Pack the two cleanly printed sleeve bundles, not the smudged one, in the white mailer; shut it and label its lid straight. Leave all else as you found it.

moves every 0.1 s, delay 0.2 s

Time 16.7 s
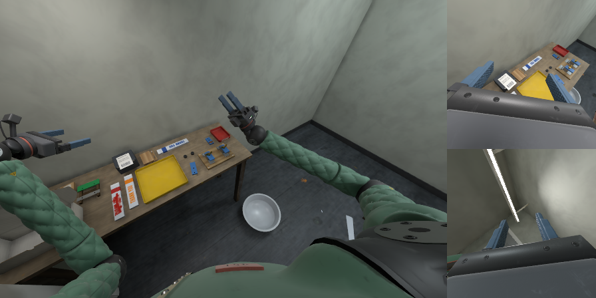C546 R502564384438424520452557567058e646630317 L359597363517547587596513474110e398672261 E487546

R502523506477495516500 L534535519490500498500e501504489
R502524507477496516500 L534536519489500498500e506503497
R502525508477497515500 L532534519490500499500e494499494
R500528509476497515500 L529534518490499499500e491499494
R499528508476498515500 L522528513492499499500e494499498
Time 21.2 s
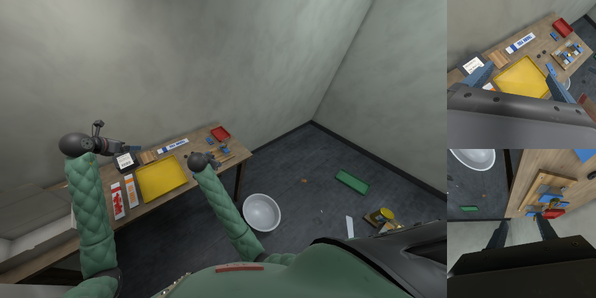C546 R491665385531574559411500546058e544684265 L388626380519569569596501473110e399674253 E487546

B500500501
R501499499 B502498506
B504494515
B506490525
B509486535
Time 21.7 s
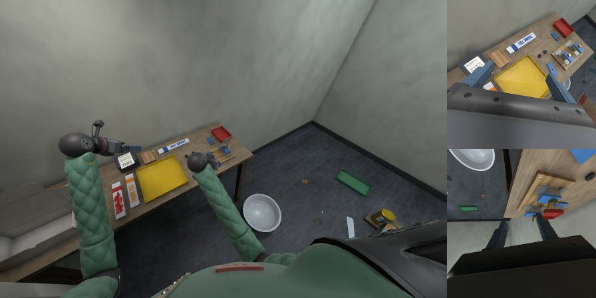C546 R491665386531574559411500546058e544684266 L388626380519569570596500473110e399674254 E487546

B512483544
B514481552
B516478561
B518475567
B520472574
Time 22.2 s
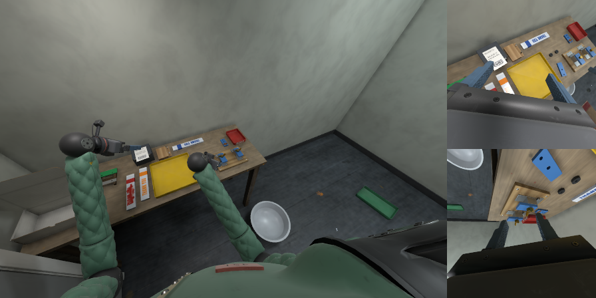C546 R491666386531575559411500546058e544684264 L388626381519569569596501473110e399674255 E487546

B521471578
B522470581
B523470583
B523470584
B523469586
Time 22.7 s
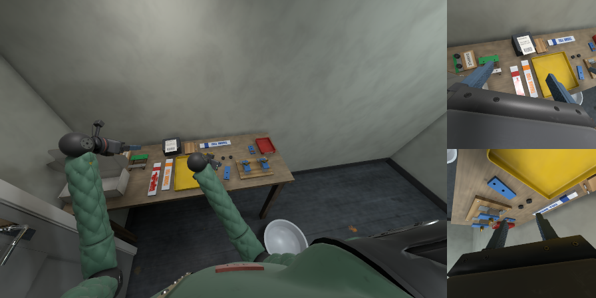C546 R491666386531575559411500546058e544684264 L388626380519569569596501473110e398674255 E487546

B522469582
B522470579
B521471577
B519474571
B518476567
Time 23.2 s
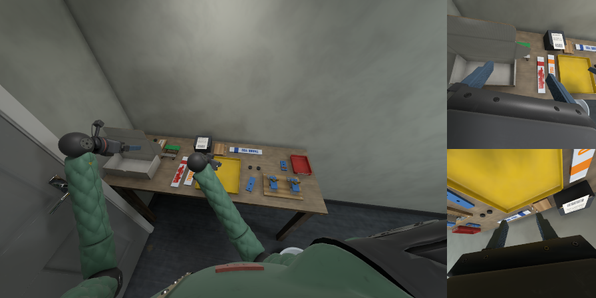C546 R491665385531574559411500546058e544684264 L388626380519569569596500473110e398674254 E487546

B516478561
B513481551
B511484542
B509487534
B506491524
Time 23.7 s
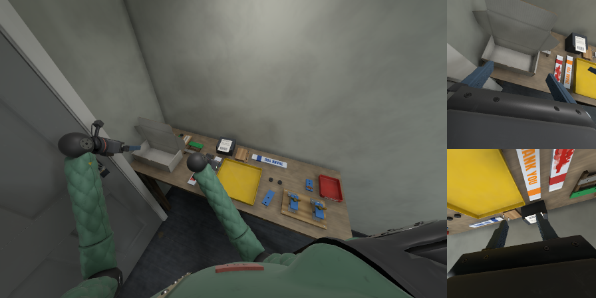C546 R491666385531574559411500546058e544684264 L388627380519569569596500473110e399674253 E487546

B504494514
hold
hold
hold
hold
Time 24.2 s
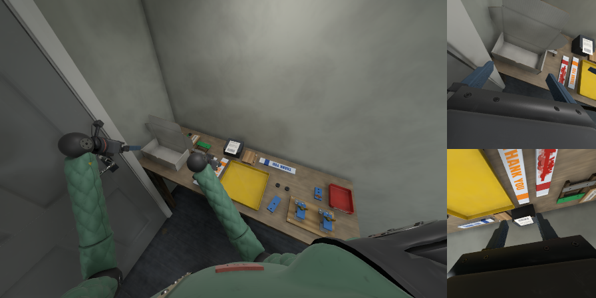C546 R491666385531575559411500546058e544684265 L388626380519569569596500473110e399674252 E487546

hold
hold
hold
R499498500501500500500
R496497501503500501500
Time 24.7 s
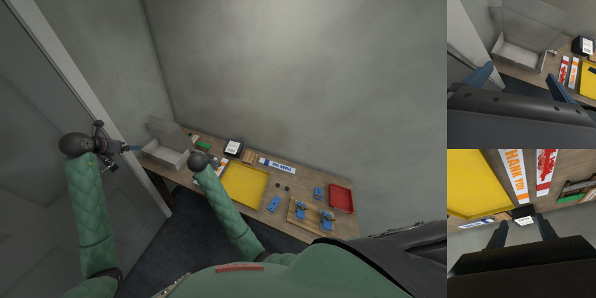C546 R491666385531575559411500546058e544684266 L388626380519569569596500473110e399674253 E487546

R494496502505500501500
R493495503506500501500e496500499
R492494504508500502500e495499498
R492492506510501503500e496500498
R495489509513502502500e498500499
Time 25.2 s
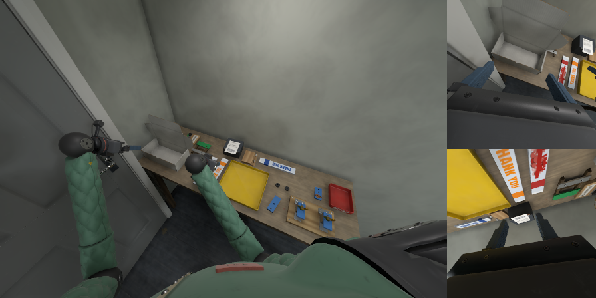C546 R488664387530570565411495546058e543684265 L388626380519569569596500473110e399674253 E487546

R499486512515503502500e499500499
R503483514518504502500e500500498
R506480515520504502500e502501498
R506477515521503502500e503501498
R505475514522502502500e503501497
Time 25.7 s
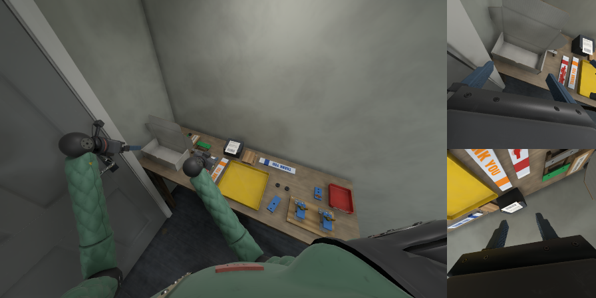C546 R486659392530555578414481547058e543684263 L388627380519569569596500473110e399674253 E487546

R503472512524501502500e503501496
R499470510525499502500e503501496
R495468508526496501500e504501496
R491468505526493500500e504501496
R487468502526491500500e505501495
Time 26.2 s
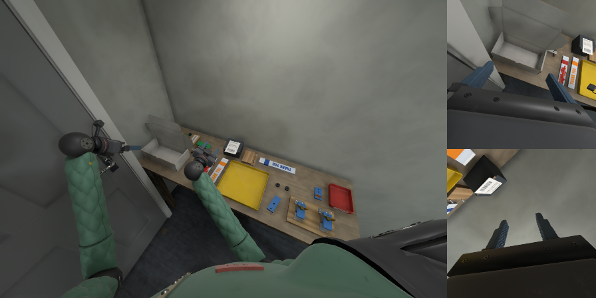C546 R487644400531518594416459535058e545684260 L388626380519569569596500473110e399674253 E487546

R482470498524488499500e504500496
R476472495523485498500e505501495
R470477491521482497500e505501495
R465482488518480496500e505501496
R460485486516477495500e505501499
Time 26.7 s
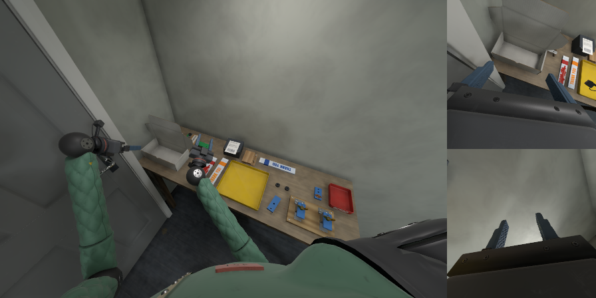C546 R477629400511475596412452497058e547685256 L388627380519569569596500473110e399674253 E487546

R457489485513475494500e506501503
R455495484510473493500e506500506
R455504484505473492500e506500507
R456516485500474489500e506500508
R459526486495475487500e506500509
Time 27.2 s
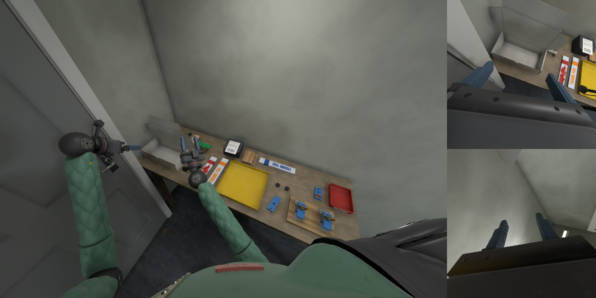C546 R455625393468455583420466451058e550685253 L388626380519569569596500473110e399674253 E487546

R464536487490478485500e507500508
R472545490486482484500e506500508
R479553492483485482500e505500508
R485553494481489481500e503500509
R493544497481494482500e500499510
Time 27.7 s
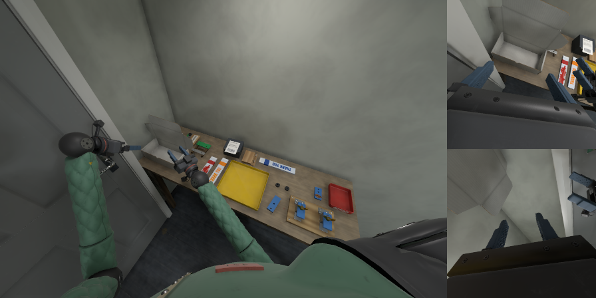C546 R436643387430480569436473428058e553685255 L388626380519569569596500473110e399674253 E487546

R500538499481498483500e498499511
R508537500481502482500e497499511
R515534502482506483500e496499510
R522531504482510484500e496499510
R527528505483513485500e495499511
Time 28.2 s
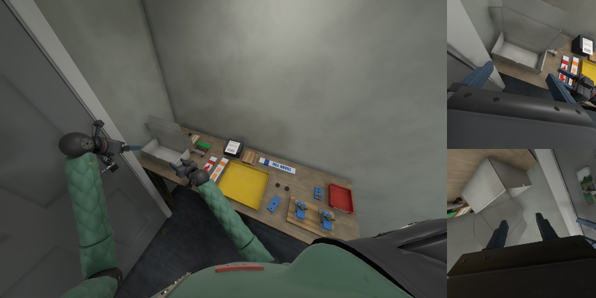C546 R435666386428526564431470434058e554685258 L388627380519569569596500473110e399674253 E487546

R532525506484516485500e495499510
R535521505486517486500e495499510
R538516504487519488500e495499509
R540512503489521489500e496499509
R539508502491521490500e495498509
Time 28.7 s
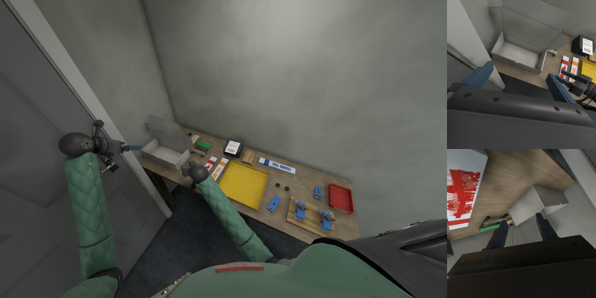C546 R450680389457560567410476463058e553685261 L388626380519569569596500473110e399674253 E487546

R539505501493521491500e495499508
R538501500494521492500e495499508
R536499498496521493500e496499508
R533497497497520494500e496498508
R530496496498518495500e496499507
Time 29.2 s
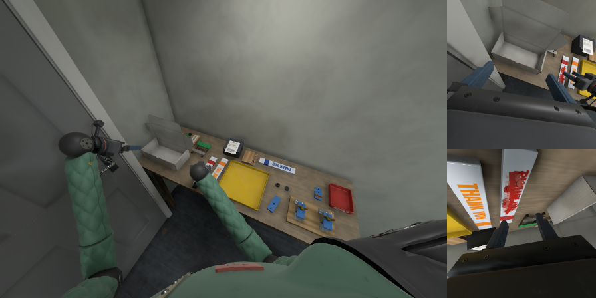C546 R470684390493574567401489503058e552685263 L388626380519569569596500473110e399674253 E487546

R528494495499517495500e495499507
R524495495499516496500e496499506
R520495495500514497500e496498506
R517495496500511497500e497499506
R514495496500509497500e497500505
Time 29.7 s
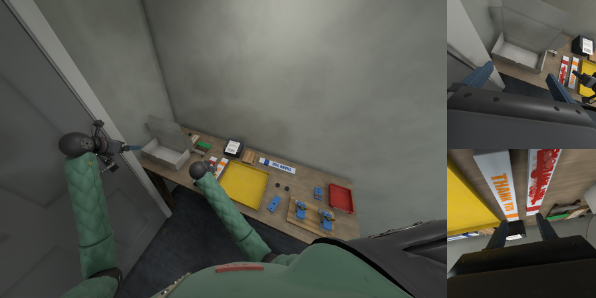C546 R484682388520575563406497533058e552685265 L388626380519569569596500473110e399674253 E487546

R511495497500507498500e497499505
R507497497500504499500e498499504
R505498498500502500500
hold
hold
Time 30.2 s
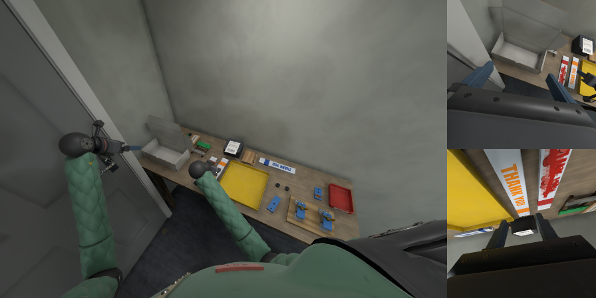C546 R490681387530574560411500545058e552684266 L388627380519569569596500473110e399674253 E487546

hold
hold
hold
R500498499
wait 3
R502504502
R503510504
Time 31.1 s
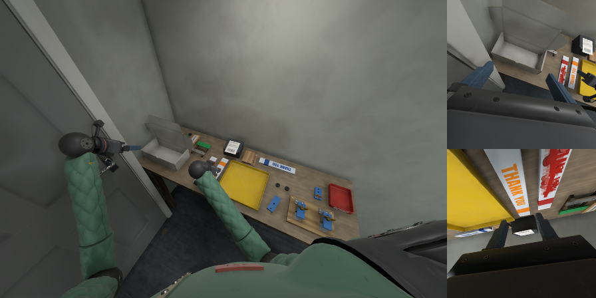C546 R490680387530574559411500545058e551684265 L388627380519569569596500473110e399674253 E487546

R506519508
R508526511
R508528513
R507528512e506500507
R506524510e506499507
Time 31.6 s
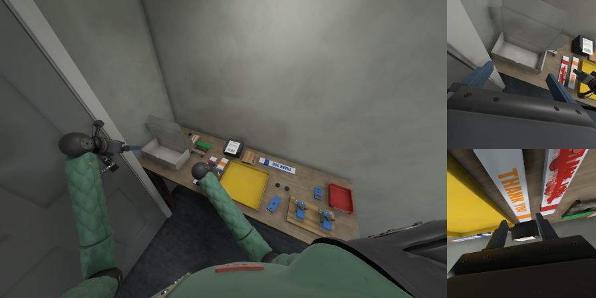C546 R492690391530574559411500545058e553685265 L388627380519569569596500473110e399674253 E487546

R505518507
R503509504
hold
R501498499
R501498499501500500485
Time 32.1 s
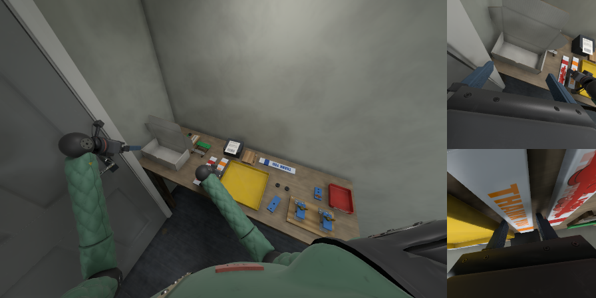C546 R494700395530574559411500545058e556685266 L388627380519569569596500473110e399674253 E487546

hold
R501499499500500500500
hold
hold
hold
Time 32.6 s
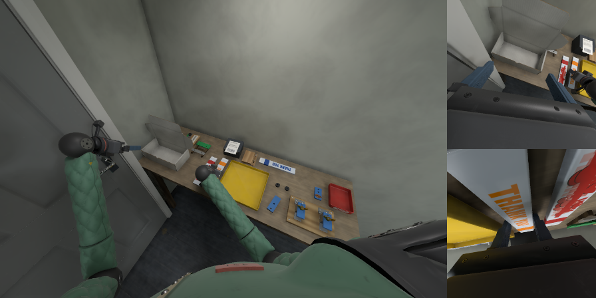C546 R494700395530574560411500545045e556685266 L388627380519569569596500473110e399674253 E487546

R499496495500500500496
R496492490
R491485481500499500500
R486479475499498500500
R481473473499494500500
R476467474498489500500e498500500
R471464479497483500500e500500509
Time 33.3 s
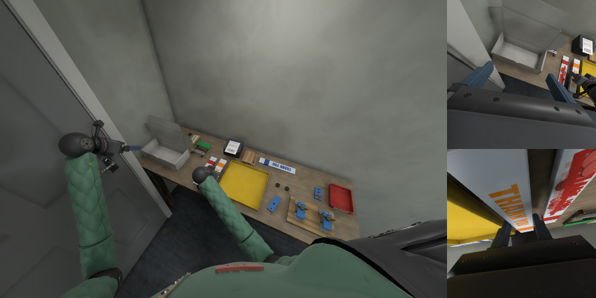C546 R490695388530574560410500544045e554685263 L388627380519569569596500473110e399674253 E487546

R465462485496478500500e497498517
R458463491496475500500e492496525
R454467497495474499500e487494532
R450471502495474499500e482492539
R447475507495474499500
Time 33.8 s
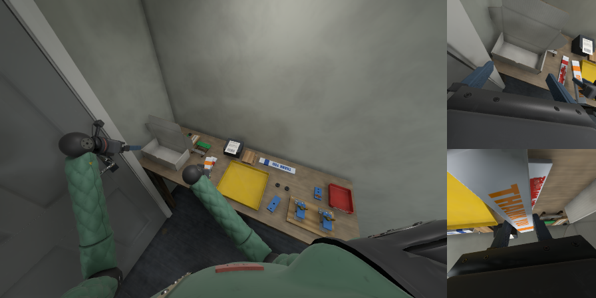C546 R473677379510578562401502514045e553684267 L388626380519569569596501473110e399674253 E487546

R447480512495475498500
R448484517495476498500
R449487521495476498500
R450490524495477498500
R453493527495478498500
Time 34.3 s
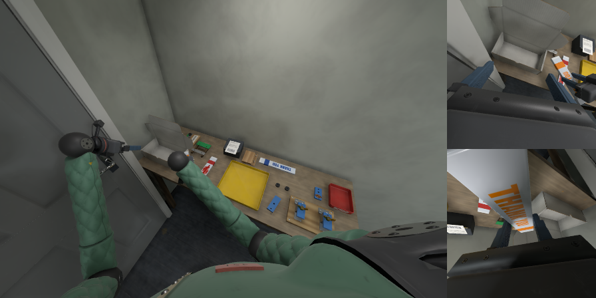C546 R446666383487583554405506469045e543679286 L388627380519569569596500473110e399674253 E487546

R453495531495478498500
R456497534495479498500
R459499536495480497500
R462500537495480497500
R464501539495480498500
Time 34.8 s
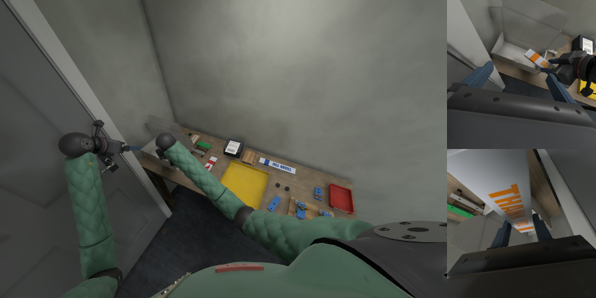C546 R423663395474588540423505436045e529667309 L388627380519569569596500473110e399674252 E487546

R468503538495482498500
R472502535495484498500
R482501526497489498500
R489500517498493499500
R497500507499497500500
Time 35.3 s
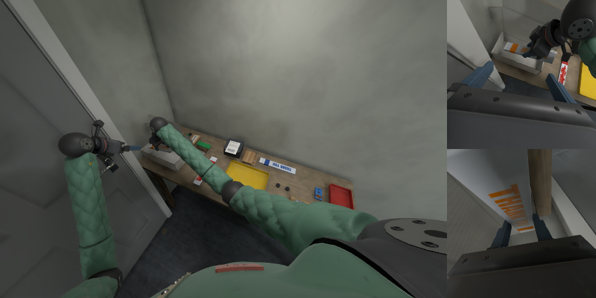C546 R402665416468593519452501413045e515648328 L388627380519569569596500473110e400674252 E487546

R500498502
hold
hold
R501503500
R501509501
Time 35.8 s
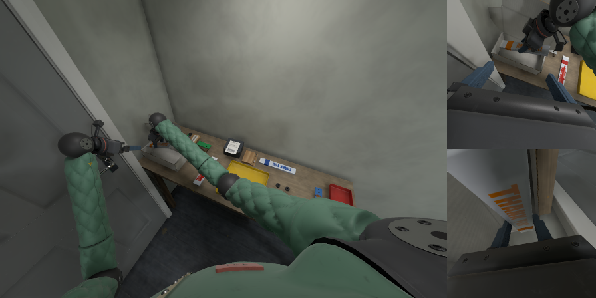C546 R399666420468593515457500410045e512643333 L388626379519569569596501473110e400674252 E487546

R502519501
R503528501
R503535501
R503535501
R503532501
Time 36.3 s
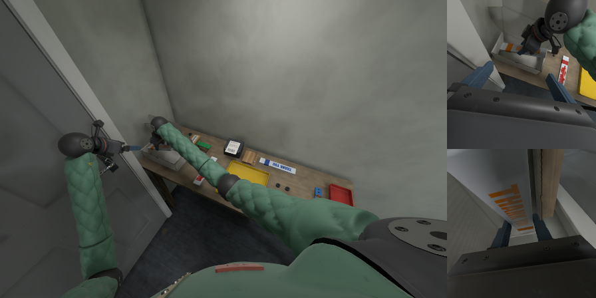C546 R399674421468594515457500410045e512644331 L388626379519569569596500473110e400674252 E487546

R503530500
R503526499
R504523498
R504522498
R502517499500499500516
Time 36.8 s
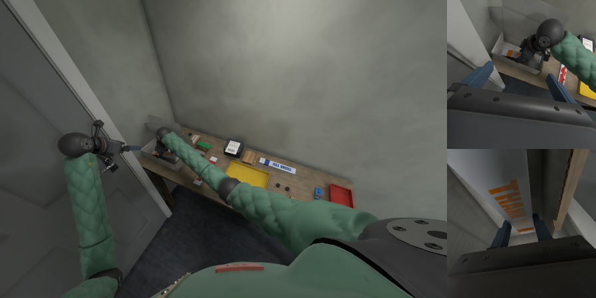C546 R400691422467593515457500410046e513647329 L388626379519569569596500473110e400674252 E487546

R501510499
hold
hold
hold
hold
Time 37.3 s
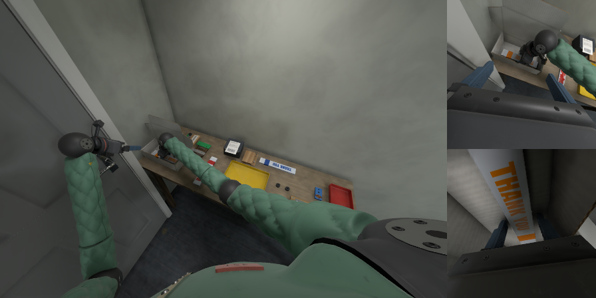C546 R401700421467593515458500409062e513648327 L388627379519569569596500473110e400674252 E487546

hold
hold
hold
R501497499
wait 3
R502496499 L501496499
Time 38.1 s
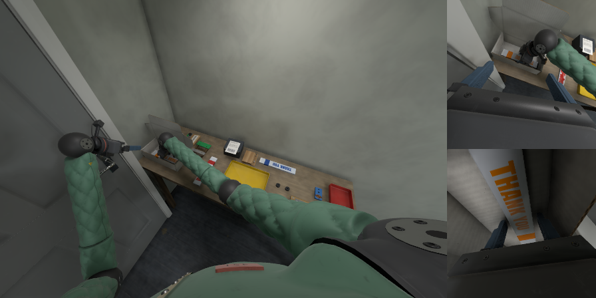C546 R401699421467593515458500409062e513648328 L388626379519569569596500473110e400674252 E487546

R502489499e495484505 L501489499e499490503
R501480499e494475505 L501481499e500481503
R501473500e493469505 L502474499e499475503
R502475499e493471504 L502475498e498476504
R502477499e493471504 L502477499e499477503
R501485499e493476504 L501485499e501483502
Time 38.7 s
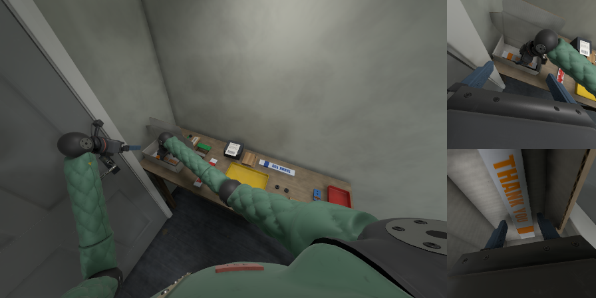C546 R401698421467593515458500409062e514647327 L388626379519569570596500473110e400673252 E487546

hold
hold
hold
hold
hold
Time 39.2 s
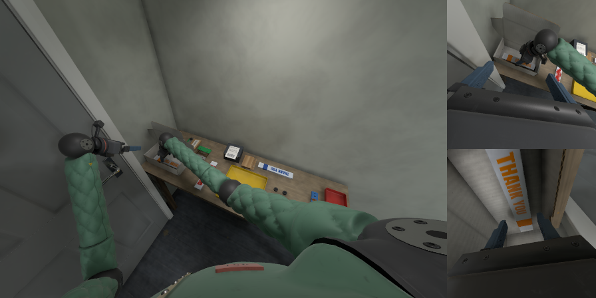C546 R401699421467593515458500409062e513648328 L388627379519569569596500473110e400674252 E487546

R502491498
R503483496
R509474492
R517469486501500501500
R527469479
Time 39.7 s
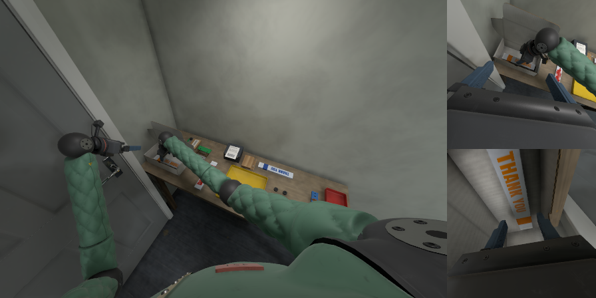C546 R401696421467593515458500409062e514649327 L388626379519569569596500473110e400674252 E487546

R534474472501500502503
R540478468501500502500
R543481467501500502500
R546483468500500503500
R546485471500500503500
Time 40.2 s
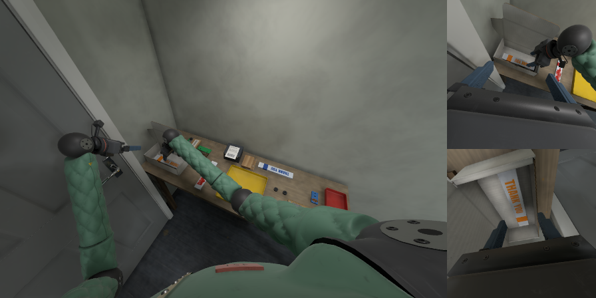C546 R415682410465592517458501409065e529660321 L388626379519569569596500473110e400674252 E487546

R549487472500500502500
R550488473501499502500
R551490475501499502500
R553491476501500503500
R553492478
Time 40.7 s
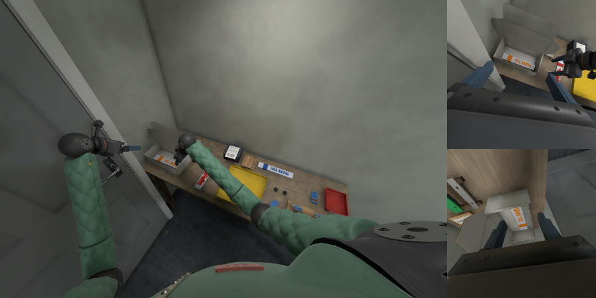C546 R439675395461590519458501409065e551671309 L388626380519569569596500473110e399674252 E487546

R555494480501500502500
R555495483501500503500
R557497484e544505476
R556497485501500502500e543502476
R556498487501499502500e544500476
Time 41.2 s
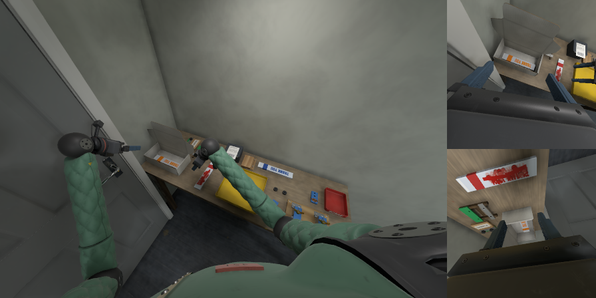C546 R466672385457588521458501409065e575676297 L388626380519569569596500473110e399674252 E487546

R556500489501499503500
R557502491
R557502493501500502500
R557503495501500502500e543491475
R558504496501500503500e541490474
